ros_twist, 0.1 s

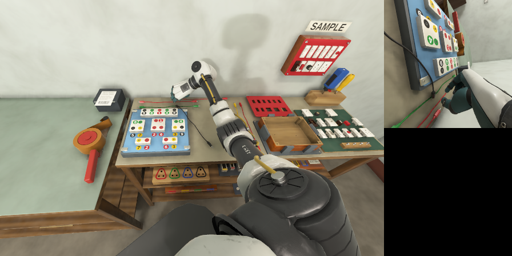R 623 -395 63, 55 -3 -84, 6 100 0, 5, tips 15 32 124, 15 61 126, 6 43 74, -10 40 66, -21 39 60. Base. Head -38 46. Camera 96 -54 578, 48 -42 -77, -61 -79 5

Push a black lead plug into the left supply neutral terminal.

twist: {linear: {x: -0.004, y: -0.001, z: -0.030}, angular: {x: 0.09, y: 0.05, z: -0.22}}
gripper: {position: 0.005}
thumb: {thumb_x: 0.000, thumb_y: 0.000, thumb_z: 0.000}
index: {index_x: 0.000, index_y: 0.000, index_z: 0.000}
middle: {middle_x: 0.000, middle_y: 0.000, middle_z: 0.000}
ring: {ring_x: 0.000, ring_y: 0.000, ring_z: 0.000}
little: {little_x: 0.000, little_y: 0.000, little_z: 0.000}
cmd_vel: {linear: {x: 0.000, y: 0.000}, angular: {z: 0.00}}
head: {pan: 0.00, tilt: 0.00}
